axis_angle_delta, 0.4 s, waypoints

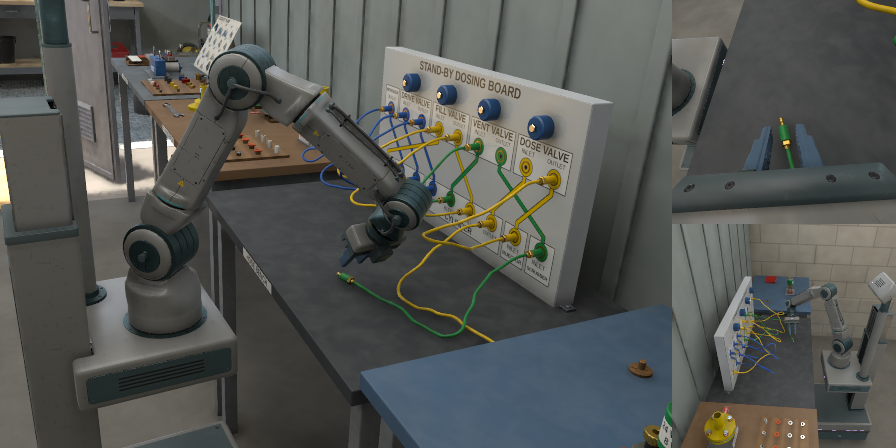R 401 -153 58, -7 67 -74, 100 9 -2, 28. Base. Camera -189 -1175 604, 44 82 -37, 89 -46 4

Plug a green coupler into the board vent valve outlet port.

position: 0.0 0.4 -4.2; rotation: -0.97 -0.20 -0.14 4.3
base: 0.0 0.0 0.0
